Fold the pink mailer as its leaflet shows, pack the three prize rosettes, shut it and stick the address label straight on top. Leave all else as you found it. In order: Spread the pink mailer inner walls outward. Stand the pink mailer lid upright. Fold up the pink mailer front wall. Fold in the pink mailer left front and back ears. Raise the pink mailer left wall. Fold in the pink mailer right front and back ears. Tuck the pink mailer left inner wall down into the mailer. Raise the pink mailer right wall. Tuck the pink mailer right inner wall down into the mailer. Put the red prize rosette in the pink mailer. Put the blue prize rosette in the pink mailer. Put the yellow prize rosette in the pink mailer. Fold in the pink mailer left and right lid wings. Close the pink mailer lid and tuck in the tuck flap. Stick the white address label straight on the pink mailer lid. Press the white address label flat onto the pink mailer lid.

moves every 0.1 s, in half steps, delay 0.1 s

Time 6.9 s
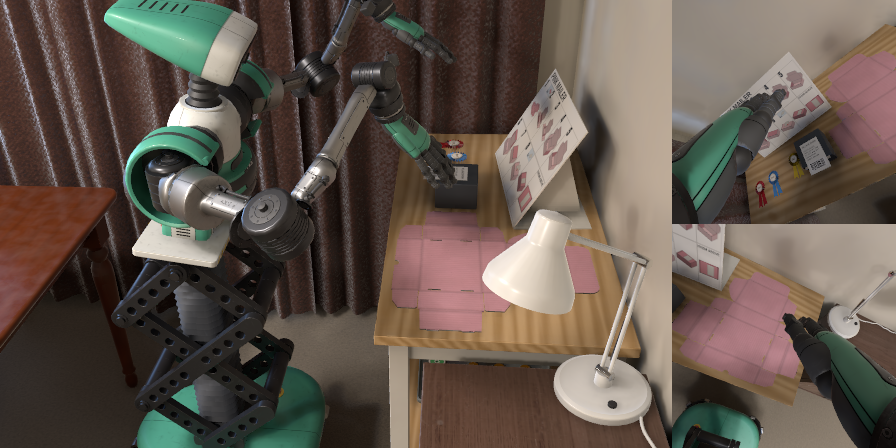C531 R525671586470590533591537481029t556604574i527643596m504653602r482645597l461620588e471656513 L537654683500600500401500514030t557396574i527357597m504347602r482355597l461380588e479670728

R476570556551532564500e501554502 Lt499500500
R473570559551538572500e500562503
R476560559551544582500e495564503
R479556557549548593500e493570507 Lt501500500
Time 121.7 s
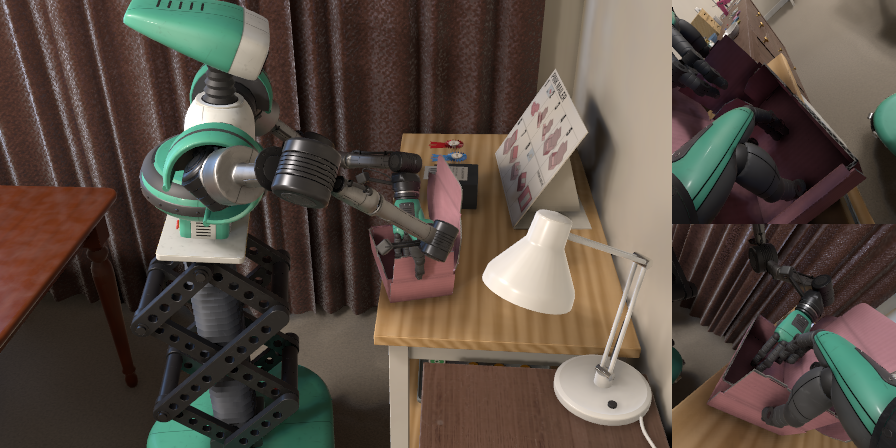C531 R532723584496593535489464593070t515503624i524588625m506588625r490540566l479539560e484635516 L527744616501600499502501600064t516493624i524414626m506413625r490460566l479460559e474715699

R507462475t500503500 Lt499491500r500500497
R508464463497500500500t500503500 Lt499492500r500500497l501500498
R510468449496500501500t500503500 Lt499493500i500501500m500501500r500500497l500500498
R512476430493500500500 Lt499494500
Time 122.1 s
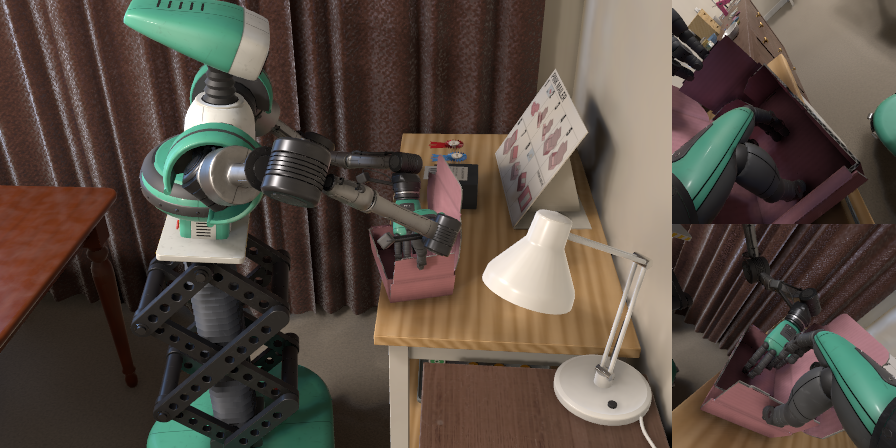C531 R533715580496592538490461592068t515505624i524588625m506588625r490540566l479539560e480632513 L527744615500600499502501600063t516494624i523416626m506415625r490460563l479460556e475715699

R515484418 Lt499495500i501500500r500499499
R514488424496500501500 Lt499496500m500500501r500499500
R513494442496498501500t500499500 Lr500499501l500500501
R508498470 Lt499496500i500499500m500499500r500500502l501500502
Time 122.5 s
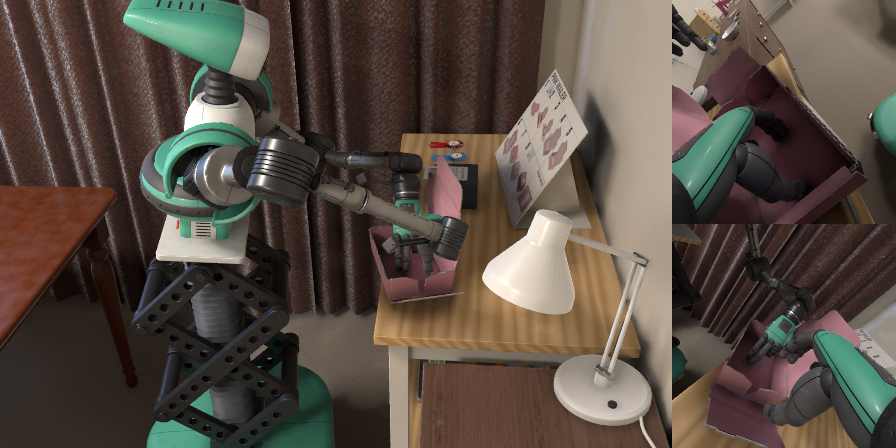C531 R535711566497593536490464593066t515507624i524588625m506588625r490540566l479539560e475631510 L527744615500600499502501600064t516494624i523416625m506415625r490459561l478460555e475715699

Lt499496500r500500502
R502502499 Lt499497500r500500502
Ll500500501
hold
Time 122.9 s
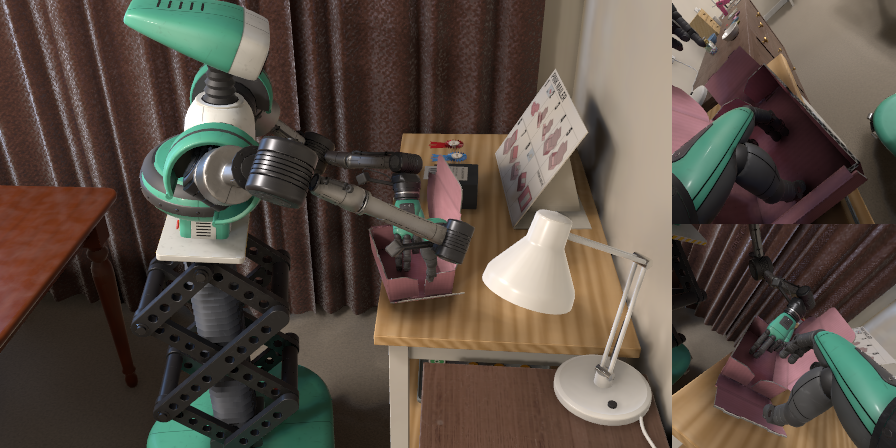C531 R536711562496594534489466593067t515506624i524588625m506588625r490540566l479539560e475631510 L527745615500600499502501600064t516494624i523415625m506415625r490459563l479460557e475715699

R503500500 Lr500500501l500500501
hold
R503496493500502500500
R505490479500502497500
R505482462499504496500e475508479
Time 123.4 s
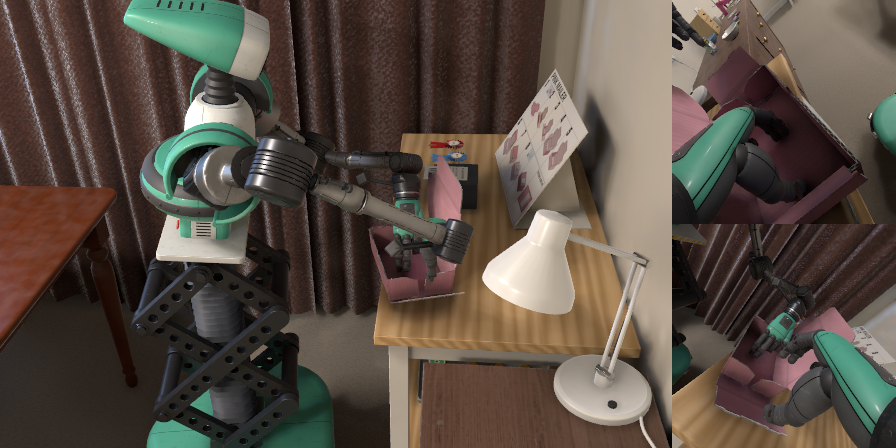C531 R536710561497594534490466593067t515506624i524588625m506588625r490540566l479539560e475631510 L527745615500600499502501600064t516494624i523415625m506415624r490459564l479460558e475715699

R505476442500506493500e463514470
R502470427499506491500e453522462
R497470414499506491500e444528459
R493472407500508490500e437540457
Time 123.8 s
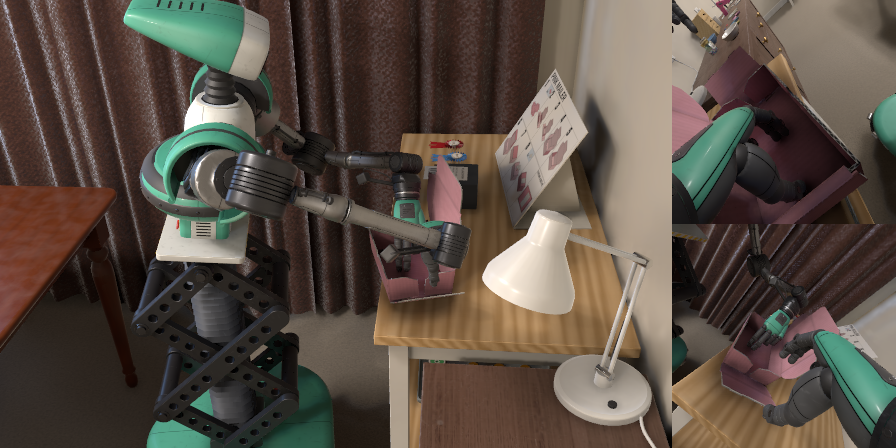C531 R536705549503594533491467594067t515506624i524588625m506588625r490540566l479539560e468633505 L527745615500600499502501600064t516494624i523415625m506415624r490459564l479460558e475715699

R486480402501510492500e434554456
R482490402501510494500e438566461
R478504407502510496500e444580466 L500524503
R477520420504508499500e454596474
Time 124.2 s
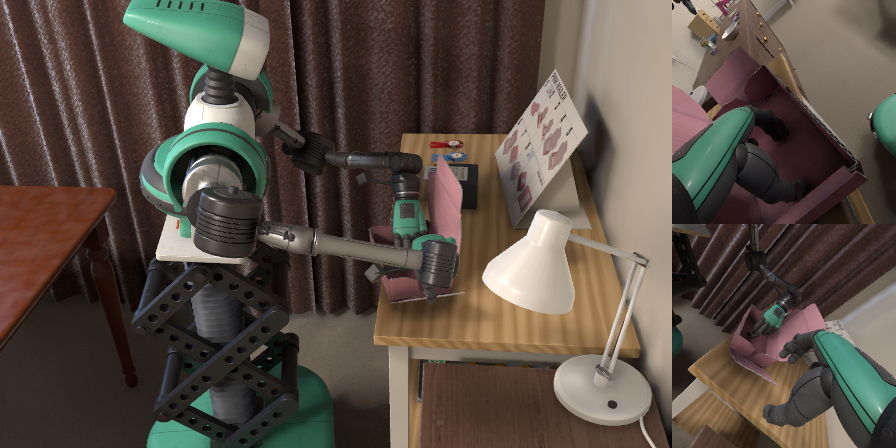C531 R533701530511593534495466594067t515506624i524588625m506588625r490540566l479539560e454643496 L527745615500600499502501600064t516494624i523415625m506415624r490459564l479460558e475715699

R480536438506506501500e467608484
R487548458505504504500e480612497
R496556481505500507500e503614508
R505558504506496508500e518610519
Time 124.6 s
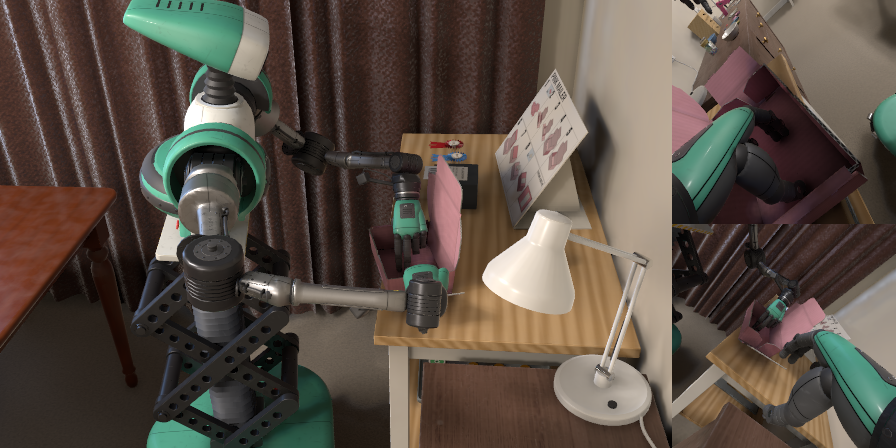C531 R529708519513592537499462593067t515506624i524588625m506588625r490540566l479539560e447664492 L527745615500600499503501600064t516494624i523416625m506415624r490459564l479460558e475715699

R515558521504494509500e533602528
R524552537504492509500e543590536
R530542550503490508500e552576542
R532534556501488509500e553562543
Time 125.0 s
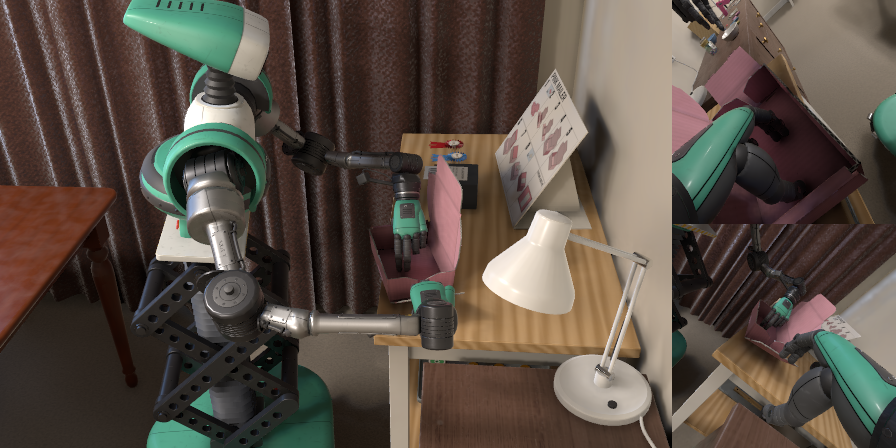C531 R532719524505591541497459591067t515506624i524588625m506588625r490540566l479539560e453685498 L527745615500600499503501600064t516494624i523416625m506415624r490459564l479460558e475715699

R531524554499488508500e553548543
R529516551499488506500e548536539
R526508543498490504500e538524532 L498522504
R520506532e528514522
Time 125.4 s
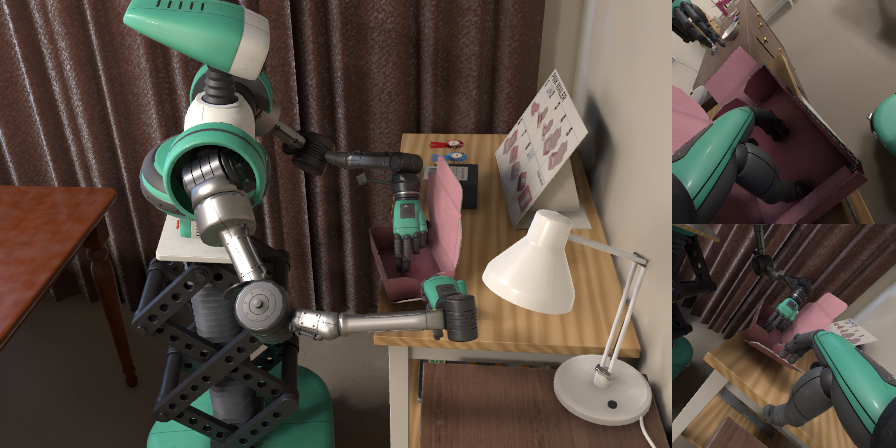C531 R537723535497591541491459591067t515506624i524588625m506588625r490540566l479539560e463696506 L527745615500600499503501600064t516494624i523415625m506415624r490459564l479460558e475715698

R513504518498496501500e517508513
R506500508e507504507
hold
hold
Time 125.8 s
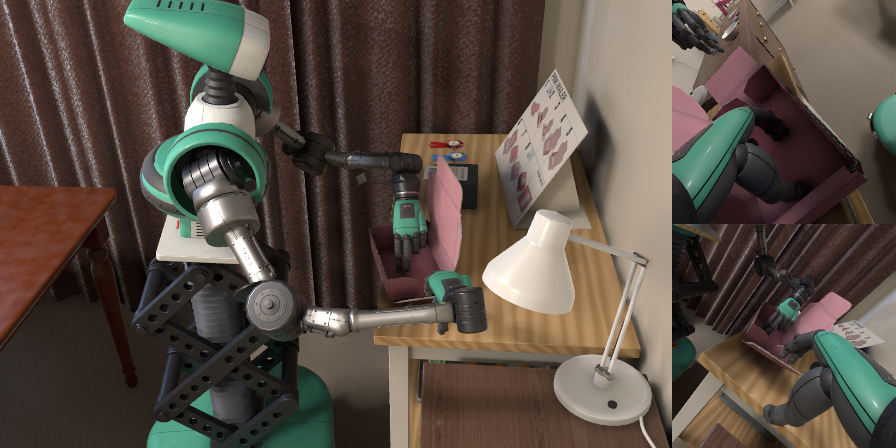C531 R539723538496591540489459591067t515506624i524588625m506588625r490540566l479539560e468698510 L527745615500600499503501600064t516494624i523415625m506415624r490459564l479460558e475715699

hold
R502512499t500506500i500494500m500495500
R502522499501500502500e497496495
R502532499t500505500i500495500m500495500e495494493
R502534496503502500500t500504500i500496500m500495500e498498497
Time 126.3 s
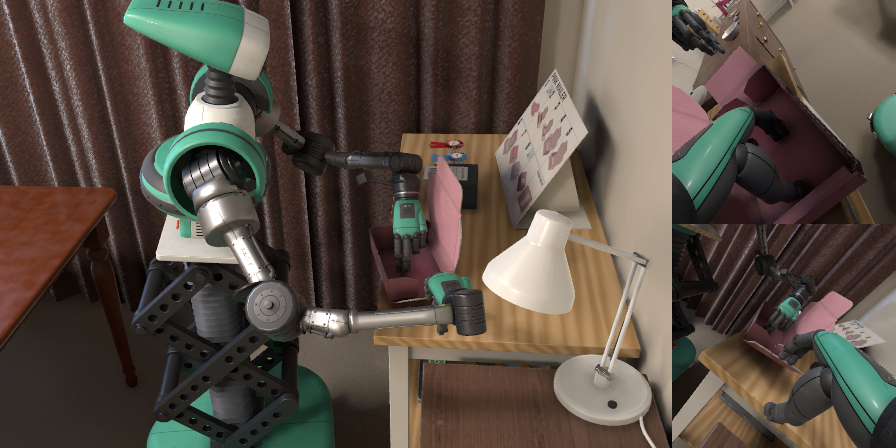C531 R539725538495591541490459591059t515510624i524583625m506585625r490540566l479539560e467698509 L527745615500600499502501600064t516494624i523415625m506415624r490459564l479460558e475715699

R500540497503502500500t500504500m500498500r500500499
R500544500503500500500t501514499i500493500m500494499r500500497l500501498
R502552503504500502500t500502500i500499500m500498500r499500500l500501500
R503554508506500501500t500497500i500501500r500500501l500500501
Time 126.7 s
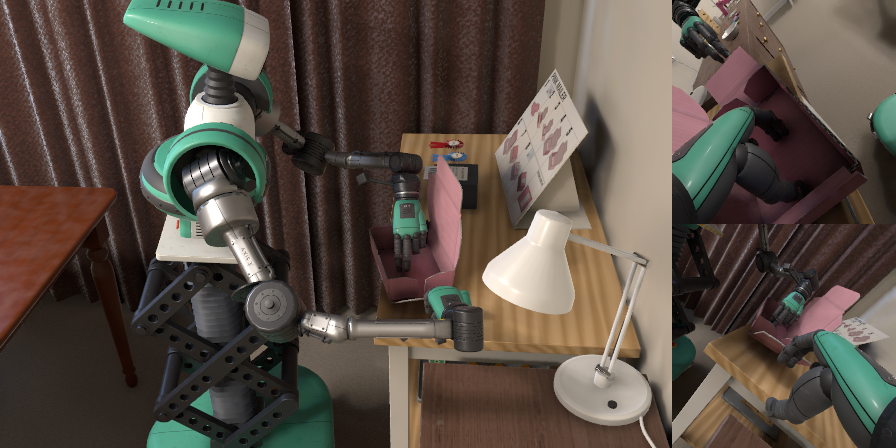C531 R539733538495591542490458590047t515517624i524578625m506580625r490540565l479539559e467698510 L527745615500600499502501600064t516494624i523415625m506415624r490459564l479460558e475715699

R500544514507500500500
R499524523508500501500
R497504530508500501500
R496490535508500501500
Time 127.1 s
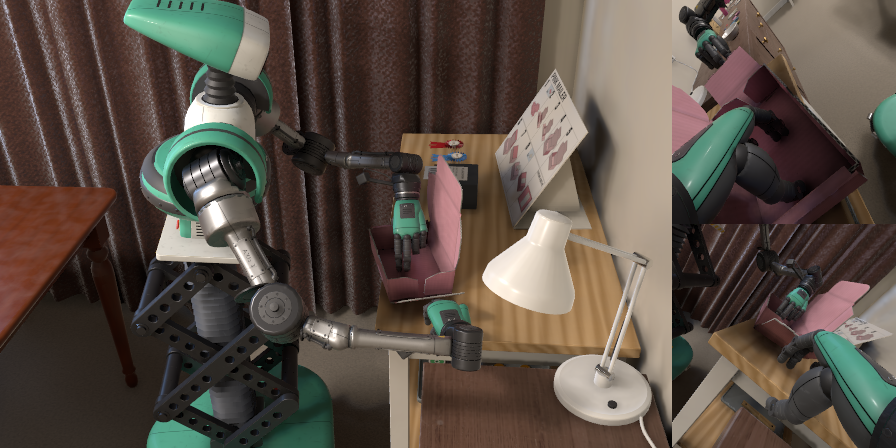C531 R539741541495588547490453588049t515515624i524579625m506579625r490540566l479539560e468702512 L527745615500600499502501600064t516494624i523415625m506415624r490459564l479460558e475715699

R496476535510500500500
R497468534511500502500
R497466534
R497468537506500501500
